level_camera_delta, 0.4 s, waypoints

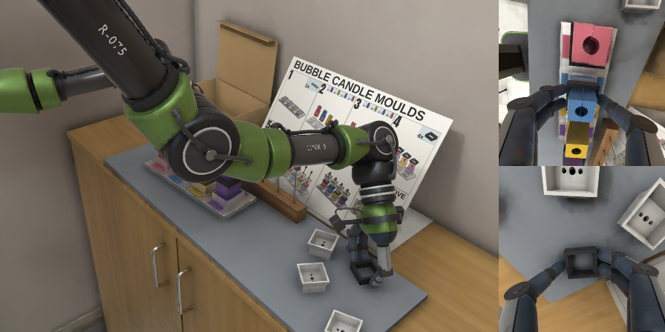R 237 648 672, 0 100 0, -25 0 97, 47, tips 0 -33 145, 12 31 146, -12 31 147. L -128 586 986, -1 100 -1, 69 1 72, 42, tips 0 30 145, 12 -29 147, -12 -29 147. Base. Camera 678, 2 54 84, 100 -3 0

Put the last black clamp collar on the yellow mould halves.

R500499500500500500479t500521494i500483496m500483496 L500476500500500500516t500510500i500490500m500490500 B500500500
